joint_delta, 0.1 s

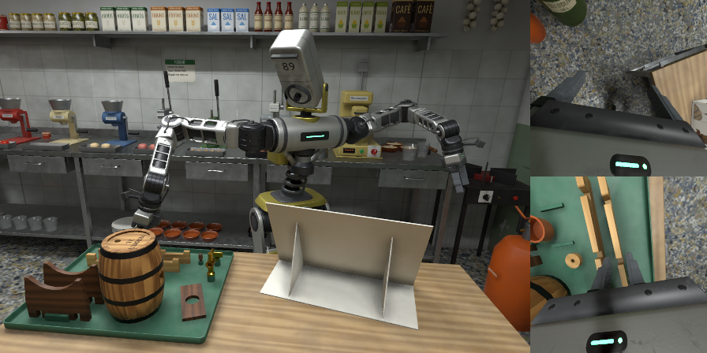R joints 83 132 -112 112 -115 66 104, 72 -618 879, -13 -28 -95, -90 43 0, 25. L joints 34 105 -36 119 -97 68 52, 372 471 1031, 33 17 -93, 47 -88 0, 110. Torso joints 440. Base. Camera 1129 -654 1403, -87 39 -29, 41 91 2

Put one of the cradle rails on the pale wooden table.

R504493483488495487502500 L500500500500499501501500 B500500500
